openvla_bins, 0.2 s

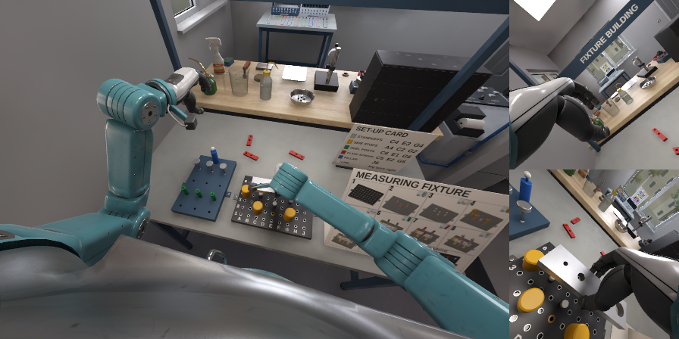R 84 60 614, 1 60 80, 20 -78 59, 46, tips 15 15 125, 24 76 125, 6 76 126. L -147 -198 490, 14 5 99, -21 98 -2, 48, tips 15 -15 124, 24 -78 125, 7 -79 126. Base. Head 14 53. Camera 660, 0 -60 -80

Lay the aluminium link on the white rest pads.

122 141 135 130 130 132 84 128 128 128 128 128 128 128 128 128 128 128 128 128 128 128 127 128 128 128 128 128 128 128 128 128 128 128 128 128 128
